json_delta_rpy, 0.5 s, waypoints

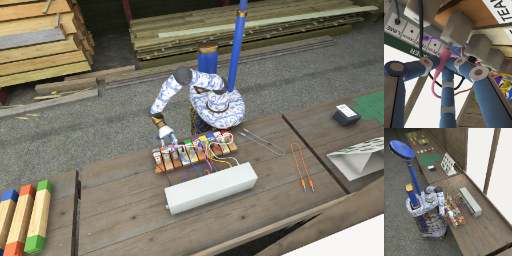R 301 -376 110, 83 25 -50, -29 96 0, 5, tips 0 -22 146, 7 1 148, -2 1 146. Base. Camera 962 -458 1092, -61 18 -77, 31 95 -3

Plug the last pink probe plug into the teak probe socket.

{"arm": {"position": {"x": -0.6, "y": 0.3, "z": -16.2}, "rotation": {"roll": 0.1, "pitch": 0.2, "yaw": -0.1}, "grip": 0.29, "thumb": {"thumb_x": 0.0, "thumb_y": 30.3, "thumb_z": -19.2}, "index": {"index_x": -41.3, "index_y": -19.9, "index_z": -43.1}, "middle": {"middle_x": 35.9, "middle_y": -20.0, "middle_z": -39.0}}, "base": {"forward": 0.1, "left": 0.0, "turn_left": 0.0}}
